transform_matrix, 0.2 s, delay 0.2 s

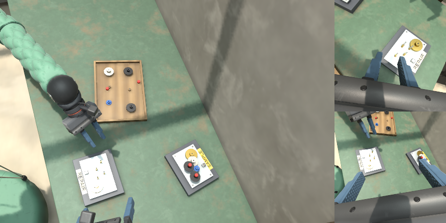R 501 -381 322, 49 56 -67, 87 -30 39, 110. L 575 -135 133, 19 -65 -74, -96 -28 0, 32. Camera 461 -499 1143, 34 31 -89, 85 -50 15
right matrix: -0.017 0.870 0.494 0.501 0.774 -0.301 0.558 -0.381 0.633 0.391 -0.668 0.322; gripper: 0.110
left matrix: 0.209 -0.960 0.189 0.575 -0.708 -0.282 -0.648 -0.135 0.675 0.002 -0.738 0.133; gripper: 0.032

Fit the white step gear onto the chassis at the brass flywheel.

right matrix: -0.017 0.870 0.493 0.501 0.773 -0.301 0.558 -0.382 0.634 0.390 -0.668 0.322
left matrix: 0.385 -0.856 0.346 0.622 -0.630 -0.518 -0.578 -0.049 0.674 0.004 -0.739 0.136
